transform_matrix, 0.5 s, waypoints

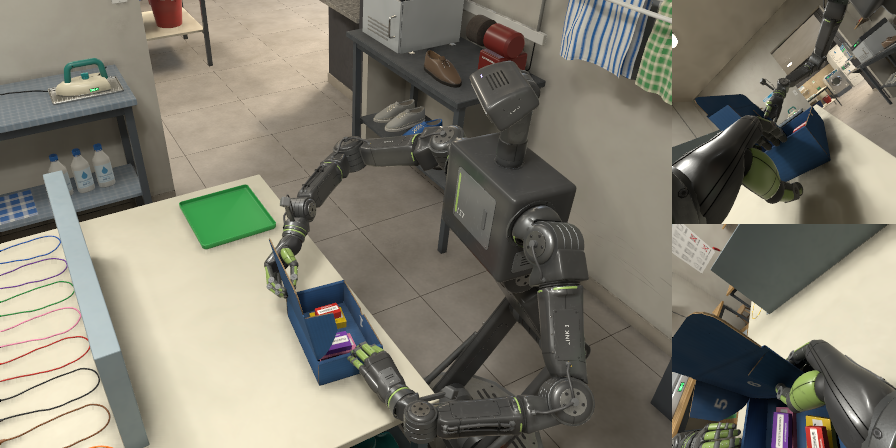R 543 -73 150, -5 96 -28, 92 -7 -39, 9, tips 14 40 122, 21 62 125, 4 66 125, -12 69 122, -27 72 109. L 426 160 56, 10 -69 -71, -10 71 -70, 67, tips 15 -6 124, 21 -87 126, 4 -88 125, -13 -88 121, -27 -87 109. Base. Camera 836 1026 1180, -28 -75 -60, -94 35 0
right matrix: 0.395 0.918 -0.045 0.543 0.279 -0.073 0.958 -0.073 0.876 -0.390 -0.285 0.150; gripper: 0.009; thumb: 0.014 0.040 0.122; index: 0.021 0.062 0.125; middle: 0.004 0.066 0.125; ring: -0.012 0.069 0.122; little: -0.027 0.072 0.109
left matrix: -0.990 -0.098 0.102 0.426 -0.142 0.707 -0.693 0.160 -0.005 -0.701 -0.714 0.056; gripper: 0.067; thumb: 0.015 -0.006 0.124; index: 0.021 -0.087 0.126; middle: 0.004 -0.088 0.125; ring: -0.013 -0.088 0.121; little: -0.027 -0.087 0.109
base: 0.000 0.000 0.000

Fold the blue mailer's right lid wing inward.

right matrix: 0.399 0.916 -0.045 0.537 0.280 -0.075 0.957 -0.090 0.873 -0.394 -0.286 0.149; gripper: 0.035; thumb: 0.015 0.023 0.124; index: 0.021 0.073 0.125; middle: 0.004 0.076 0.125; ring: -0.012 0.076 0.121; little: -0.028 0.081 0.109
left matrix: -0.990 -0.112 0.091 0.425 -0.144 0.733 -0.665 0.159 0.007 -0.671 -0.741 0.043; gripper: 0.052; index: 0.021 -0.087 0.125; middle: 0.005 -0.067 0.122
